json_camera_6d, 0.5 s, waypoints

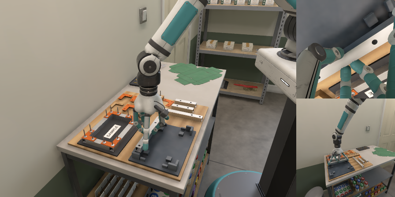R 3 114 796, 1 89 45, -91 -18 37, 17, tips 0 -18 147, 100 -33 140, 9 12 146, -9 13 145, -100 -33 140. Base. Camera 560, -3 -87 -50
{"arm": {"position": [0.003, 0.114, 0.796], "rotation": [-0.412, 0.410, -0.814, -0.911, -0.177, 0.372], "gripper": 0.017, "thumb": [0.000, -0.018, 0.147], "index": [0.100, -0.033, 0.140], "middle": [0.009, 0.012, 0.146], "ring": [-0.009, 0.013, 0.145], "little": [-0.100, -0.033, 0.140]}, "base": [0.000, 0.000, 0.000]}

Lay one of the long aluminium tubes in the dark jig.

{"arm": {"position": [0.001, 0.125, 0.801], "rotation": [-0.413, 0.451, -0.791, -0.910, -0.178, 0.374], "gripper": 0.002, "thumb": [0.000, -0.001, 0.137], "index": [0.100, -0.033, 0.140], "middle": [0.010, -0.001, 0.140], "ring": [-0.011, 0.002, 0.141], "little": [-0.100, -0.033, 0.140]}, "base": [0.000, 0.000, 0.000]}
